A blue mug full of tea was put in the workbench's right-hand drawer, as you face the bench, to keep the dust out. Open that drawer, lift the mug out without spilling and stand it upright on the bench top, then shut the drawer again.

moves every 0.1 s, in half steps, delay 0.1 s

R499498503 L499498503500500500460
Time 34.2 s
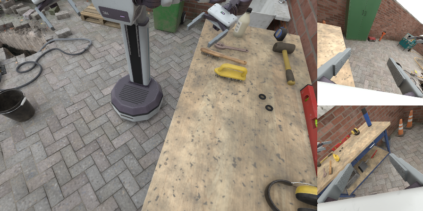C556 R414587409560546434421519441104e319572482 L541593395423528442437487577104e584594499

L496500497499498498460
L494506488500498496460
L485518470501496488460
L477530446503492480460
L467542427504488473460
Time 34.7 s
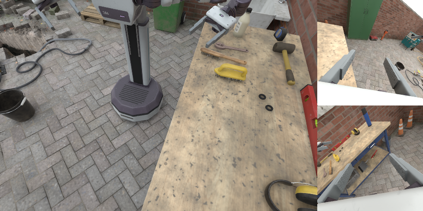C556 R414587409560546434421519441104e319572482 L540595391426532441435489575076e584593497

L464550411504484469465
L460556404503482467500e499482406
L461558401502482465500e492490392
L462560403502482463500
L462562403503480462500
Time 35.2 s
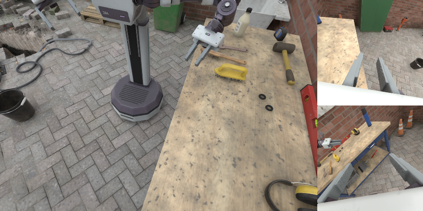C556 R414587408560546434421519441104e319572482 L531609368445551434425505566036e585588477

L460560404501480462500
L460560408501480462500
L462560412501480462500
L461558414499478462500
L463560418498478461500
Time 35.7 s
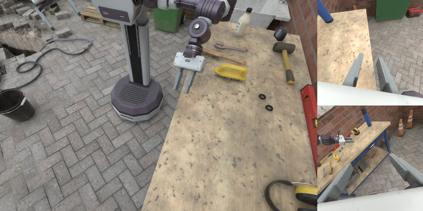C556 R414587408560546434421519441104e319572482 L522624344474565429421529554036e576590447

L463560422496478462500
L463562427496480462500e405520393
L463562431496478462500
L464564438496478462500
L463566445494478462500
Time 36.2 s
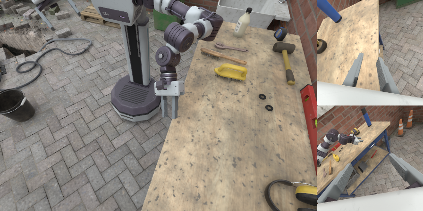C556 R414587409560546434421519441104e319572482 L513640325508566426426554540036e556595420

L465574453494478462500
L465580462495476464500
L467592474495476464500
L469598487496476466500
L472598498498478470500
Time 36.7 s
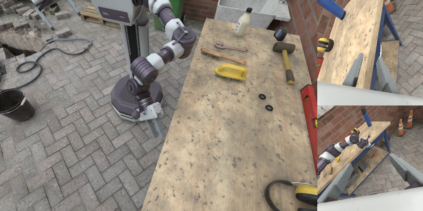C556 R414587408560546434421519441104e319572482 L505660315540557428439575526036e528604403

L477588503497480477500
L486568507498486483500
L492546506498490487500
L496520506
L498508505
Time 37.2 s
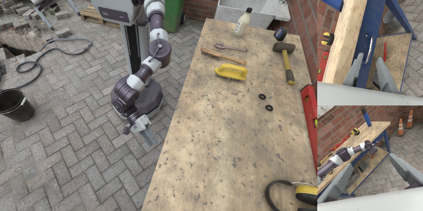C556 R414587409560546434421519441104e319572482 L500678315558548434450585518036e506616399

hold
L501500502500500500500
hold
hold
hold
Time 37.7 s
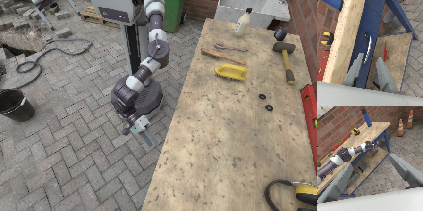C556 R414587409560546434421519441104e319572483 L500679315558548434450585518036e504617399

hold
L503494505
L502494508
hold
L500498504
hold
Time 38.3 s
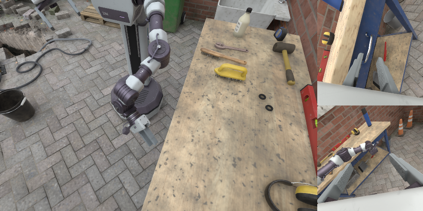C556 R414587409560546434421519441104e319572483 L500678315558548434450585518036e504617399

hold
L505502497
L514508488
L527518473
L536524461
L541528457
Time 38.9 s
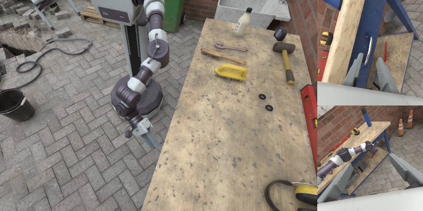C556 R414587409560546434421519441104e319572482 L503681312559548435450585518036e504617399

L541526457
L535524462
L530520467498500501464
L522514477
L516506487
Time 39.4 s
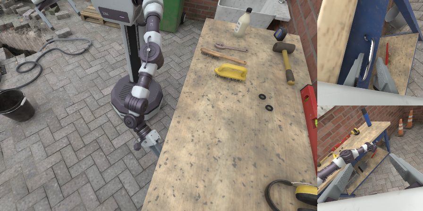C556 R414587409560546434421519441104e319572483 L512688301559548435450585517031e497620400

L507502496
hold
hold
hold
L493496508500500500500
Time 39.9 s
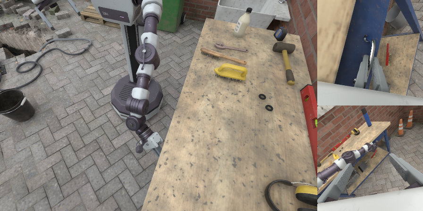C556 R414587409560546434421519441104e319572483 L514689300559548435450585517012e492623401

L483496511
L464496518
L442498527
L413498535498504505500
L380500546498510510500
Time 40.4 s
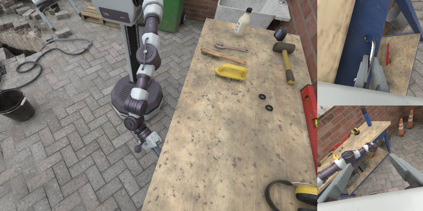C556 R415587408560546435421519441104e319572482 L512688301560547435451586516012e492622401

L357504550500514513500
L355506549498514514500
L369506542497514515500
R504500498 L380506538495512516500
L380506538497512515500
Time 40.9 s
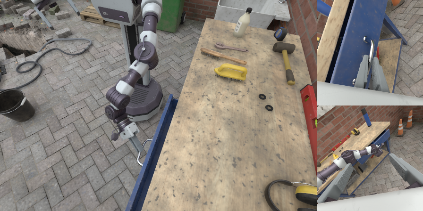C556 R413587409560546434421519441104e319572483 L483688311551549429446582519012e491621400

L374508539497514515500
L367508543497514515500
L363508543495514516500
R496500502 L364508542495514516500
L368508540496514518500
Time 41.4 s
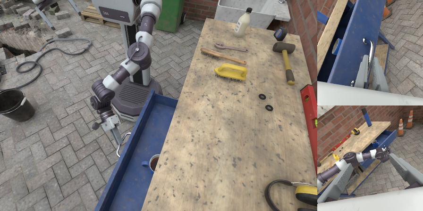C556 R414587409560546434421519441104e319572482 L458687319541550423441578520012e482622402

R499500498 L375510537497514517500
L380510534497512515500
L396510528496510513500
L412510522497510513500
L436510515
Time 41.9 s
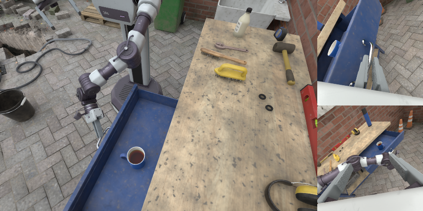C556 R414587409560546434421519441104e319572482 L434687328531549419437575521012e470624406

L454512507
R499500498
L479512499
hold
hold
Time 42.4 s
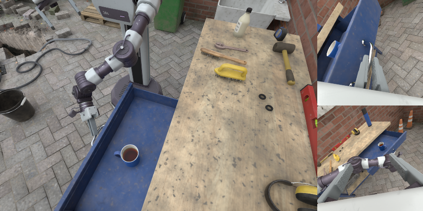C556 R414587409560546434421519441104e319572482 L429687329530550418436574522012e465625407

L491506500501504506525
L496500502
L495498507
L491490518499500503540
L494474532499500503540
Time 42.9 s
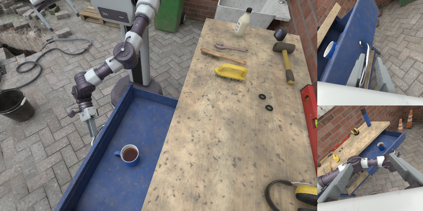C556 R413587408560546434421519441104e319572483 L426688329527551418435572523033e467625406

L499456538501502506540e531508495
L505442518504506512540
L506434490506512517540
L510428466509516522540
L518424455513518529500
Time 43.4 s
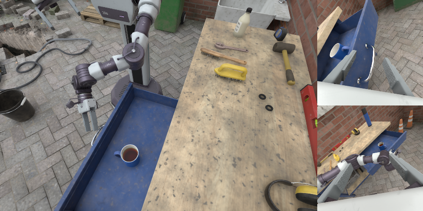C556 R414587409560546434421519441104e319571482 L426676333518555418430566528078e476624404

L533424454515518533500
L548432458515520535500
L562444464516520532500
L572454466517520534500
L586470470517520534500
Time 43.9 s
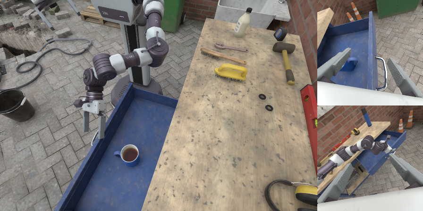C556 R413587409560546434421519441104e319572483 L436660322489566426422540547104e500613398

L596484473515518533500
L605502478514518531500
L606518484512518528500
L607536490510516524500
L600546498509514522500
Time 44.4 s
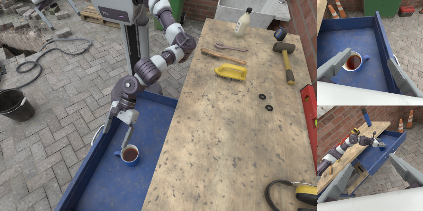C556 R414587409560546434421519441104e319572483 L460659316461568438423513562104e529612405

L589550502507510519500
L573544503505508513500
L552532505502506508500
L534520505501504506500
L515508503
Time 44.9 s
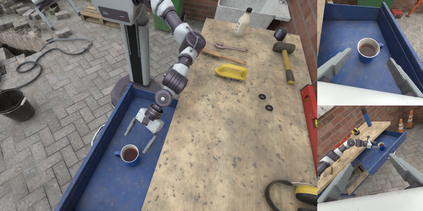C556 R414587409560546434421519441104e319572482 L479670316448565444427501569104e542615412

hold
hold
hold
hold
L497498504
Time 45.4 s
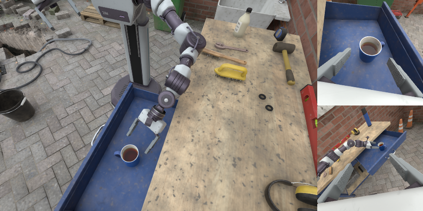C556 R414587409560546434421519441104e319572482 L480671316447564444428500569104e543616413

L495498503
hold
hold
hold
L496504497500502500500
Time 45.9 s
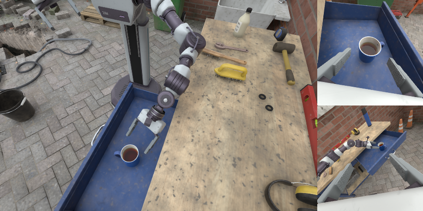C556 R414587409560546434421519441104e319572482 L480671316447564444428500569104e543616413

L490514489500504500500
L482528478500506500500
L475538468500508500500
L466542464
L462542465
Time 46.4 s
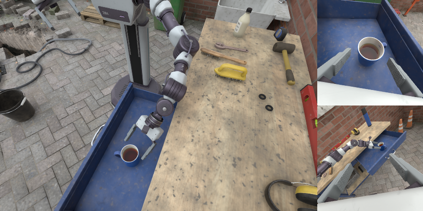C556 R414587409560546434421519441104e319572482 L476677311444564447431499572104e535617409

L464538469
L469530475499500498460
L478522482499500498460
L486512489497500499460
L495504498498500501460
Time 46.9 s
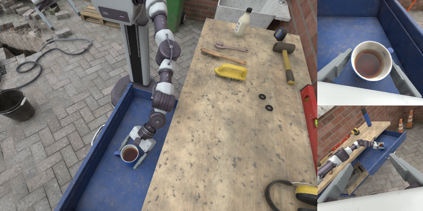C556 R414587409560546434421519441104e319571482 L469686304444565448432500573092e514618402

L498498505500500500460
L501496506500498500460
L501496506500498500490
L501496506500500500490
L501496506500500500490
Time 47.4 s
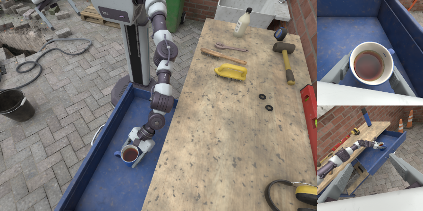C556 R414587409560546434421519441104e319571483 L468686303444564447431500573078e511619401

hold
hold
hold
hold
hold
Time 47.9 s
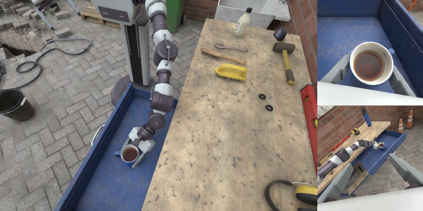C556 R414587409560546434421519441104e319571483 L468686303444564447431500573078e511619401

L502494508
hold
L502494508
hold
hold
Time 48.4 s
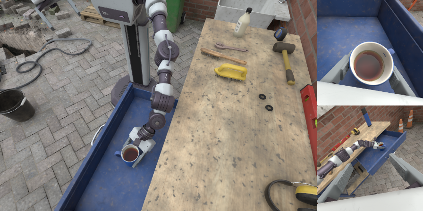C556 R414587408560546434421519441104e319571482 L468686303444564447431500573078e513619401

hold
L499486507
L499474507
L500452504500498500500
L500432504500496500500
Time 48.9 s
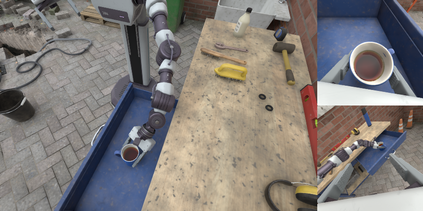C556 R414587408560546434421519441104e319571483 L468684303445564447431500573078e514618402

L501406506498496501500
L502394508498494501500
L507384505500494500500
L513386503501492502500
L529384499499490503500
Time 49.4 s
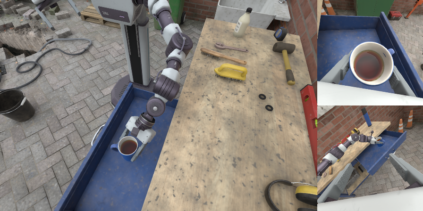C556 R414587409560546434421519441104e319571483 L470662304448565445428500569078e525611403

L547396499500486500500e521462503
L570406496500482500500e526466507
L586424497500482500500e530470511
L600448494498480501500e539472514
L609466494498480501500e537482515
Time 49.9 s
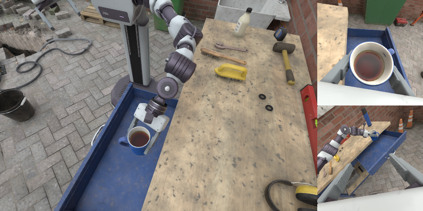C556 R414587409560546434421519441104e319572483 L485640302455565438419500559078e534601405

L615480493500478500500
L615488493500480500500
L615494493500480500500
L614494496498480501500
L606498496498480501500
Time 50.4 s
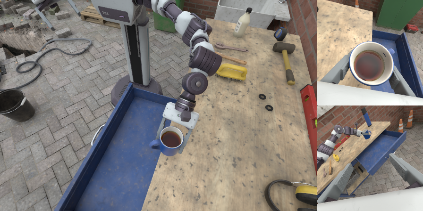C556 R414587408560546434421519441104e319571483 L513637300466565431410500544078e543597409

L593504498499482498500
L572514500499486498500
L552524501500490500500
L532536502
L517538503500498500500
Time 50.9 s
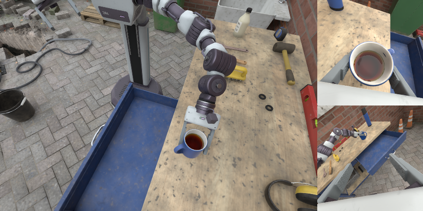C556 R414587408560546434421519441104e319572483 L533642298475564428405500533078e547597412

L505530504
L499518507
hold
hold
hold
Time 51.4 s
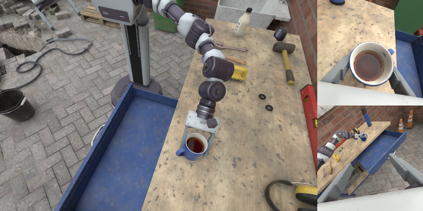C556 R414587409560546434421519441104e319572483 L534648298475564427405500532078e547601412

hold
L498500505
L497502504500498500527
hold
L497502504
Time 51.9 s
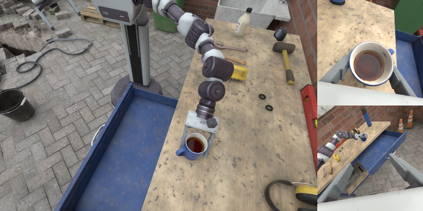C556 R414587409560546434421519441104e319572483 L534648298476564427405500532082e547601412

hold
hold
hold
L501494506
L505486513
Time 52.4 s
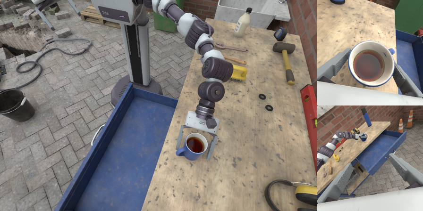C556 R414587409560546434421519441104e319572483 L534649298476564427405500532104e547601412

L509474522
L513460538
L515448551
L508442555499502498500
L495446547500502496500
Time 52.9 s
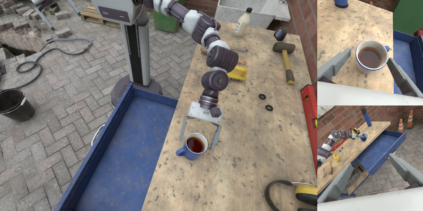C556 R414587409560546434421519441104e319572483 L537641305476564427405500531104e554600418

L468452530498502492500
L443462511498502487500
L413470497498504483500
L397480492499504480460
L387488490496502479460
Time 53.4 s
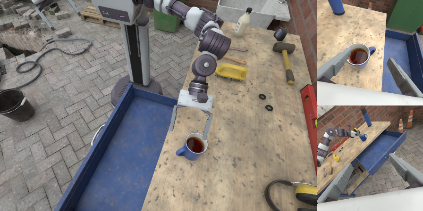C556 R414587409560546434421519441104e319572483 L525631309481565427406510533104e557597420

L386498493496500479460
L386508497498500479460
L386514500498500479460
L386520502498500479460
L388526505496500479467
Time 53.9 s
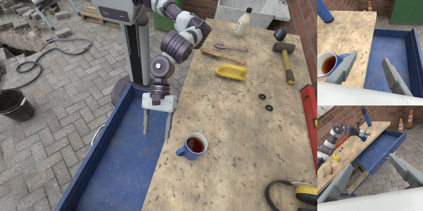C556 R414587409560546434421519441104e319571482 L498633307493566426410527533065e542597409

L391530511496500479500
L392532512496498479500
L394534516496498479500
L394536520496498479500
L398540525497498481500
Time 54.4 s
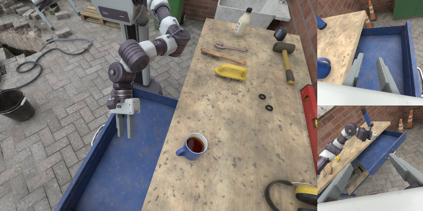C556 R414587409560546434421519441104e319571482 L471641309505564424416544532036e520600399

L400540528497496481500
L405544533496496479500
L405546537496496479500
L409552542496496479500
L414554548496496479500
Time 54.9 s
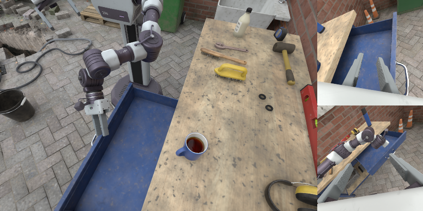C556 R413587409560546434421519441104e319571482 L446652316518561422423558528036e494604397

L422562553495494478500
L432564557497492477500
L444572562497492477500
L456574563499492476500
L473574557498492479500
